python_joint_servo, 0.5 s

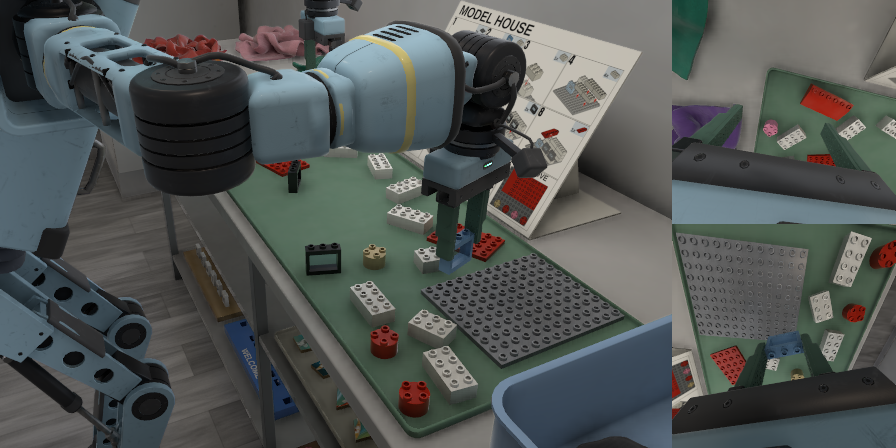R joints 116 83 -88 91 90 -92 79, 441 -564 96, -1 -1 -100, -94 -34 2, 47. L joints 129 19 -104 81 103 -82 60, 560 83 112, 0 0 -100, 0 -100 0, 110. Torso joints 406. Base. Camera 21 -1085 490, 38 78 -50, 90 -44 0
right.servo_j([2.026, 1.443, -1.538, 1.592, 1.565, -1.608, 1.372])
right.gripper.move(0.047)
left.servo_j([2.246, 0.332, -1.818, 1.419, 1.795, -1.427, 1.048])
left.gripper.move(0.110)
torso.move(0.406)
base.move(0.000, 0.000, 0.000)

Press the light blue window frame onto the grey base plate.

right.servo_j([2.110, 1.399, -1.712, 1.353, 1.586, -1.517, 1.487])
right.gripper.move(0.037)
left.servo_j([2.253, 0.334, -1.815, 1.422, 1.797, -1.431, 1.050])
torso.move(0.403)
